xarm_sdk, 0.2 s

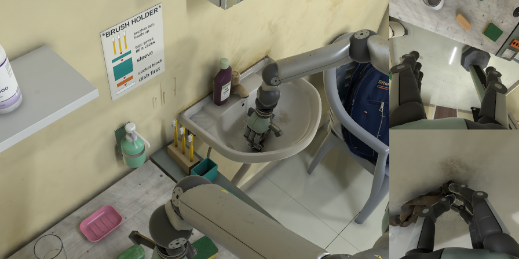R 577 -259 4, 3 10 -99, 24 97 11, 0, tips 0 -6 145, 23 0 145, 0 10 150, -23 -4 145. L 460 446 338, 0 0 -100, 0 -100 0, 126, tips 0 76 145, 23 -74 147, 0 -74 147, -23 -74 147. Base. Camera 233 755 1259, 34 -57 -75, -85 -53 1
right.set_servo_cartesian([576.6, -259.2, 4.3, 173.9, 0.4, 166.2])
right.set_gripper_position(0)
right.move_thumb(0.0, -6.2, 144.7)
right.move_index(23.0, -0.2, 145.3)
right.move_middle(0.0, 10.0, 149.9)
right.move_ring(-23.0, -3.7, 145.2)
left.set_servo_cartesian([459.7, 446.3, 338.3, 179.9, 0.1, 0.0])
left.set_gripper_position(850)
left.move_thumb(0.0, 75.7, 144.9)
left.move_index(23.0, -74.1, 146.5)
left.move_middle(0.0, -74.1, 146.5)
left.move_ring(-23.0, -74.1, 146.5)
base.move(0.0, 0.0, 0.0)

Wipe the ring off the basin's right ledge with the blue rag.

right.set_servo_cartesian([576.6, -259.1, 4.3, 173.9, 0.4, 166.2])
right.set_gripper_position(2)
right.move_thumb(0.0, -0.3, 142.0)
right.move_index(23.0, 0.1, 145.4)
right.move_middle(0.0, -2.8, 144.9)
right.move_ring(-23.0, -3.4, 145.4)
left.set_servo_cartesian([459.8, 446.3, 338.4, 180.0, 0.1, 0.0])
